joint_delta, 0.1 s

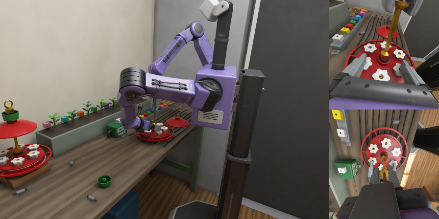R joints 153 2 45 117 -13 -56 162, 366 -9 994, 1 0 -100, -100 -6 -1, 25. L joints 110 37 34 113 30 -40 58, 374 23 880, -22 -86 -45, -97 24 1, 94. Torso joints 741. Base. Camera -5 1071 1381, 26 -91 -33, -95 -30 5

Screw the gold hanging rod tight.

R499498501497502493498515 L496497499500496513491500 B500500500
